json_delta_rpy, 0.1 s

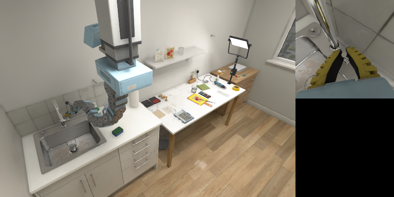R 716 309 284, 54 56 -64, 80 -58 17, 8. Base. Camera -769 380 1361, 67 -47 -58, -58 -82 0

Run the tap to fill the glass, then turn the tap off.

{"arm": {"grip": 0.02}}
